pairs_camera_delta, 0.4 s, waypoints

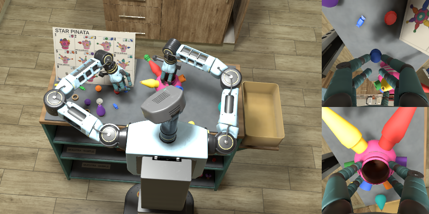R 41 -151 1890, -4 52 85, 36 -79 50, 53, tips 18 -35 131, 19 35 131, -19 35 131, -19 -35 131. L -175 -102 1887, 40 56 73, 20 -83 52, 20, tips 18 19 131, 19 -18 131, -19 -16 130, -19 16 131. Base. Camera 2566, 4 -52 -85

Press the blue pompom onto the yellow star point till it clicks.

R: position x=+0 y=+1 z=+1 rotation rx=-1.0 ry=+11.8 rz=+19.3 grip=-14 thumb thumb_x=+0 thumb_y=+12 thumb_z=-1 index index_x=+2 index_y=-20 index_z=-4 middle middle_x=+2 middle_y=-21 middle_z=-4 ring ring_x=+2 ring_y=+19 ring_z=-4 | L: position x=-10 y=-59 z=-21 rotation rx=-3.5 ry=+15.4 rz=-11.5 grip=-15 thumb thumb_x=+1 thumb_y=-2 thumb_z=+0 index index_x=+0 index_y=+4 index_z=-1 middle middle_x=+0 middle_y=+1 middle_z=+0 ring ring_x=+0 ring_y=-1 ring_z=+0 | base forward=+0 left=+0 turn_left=+0.0
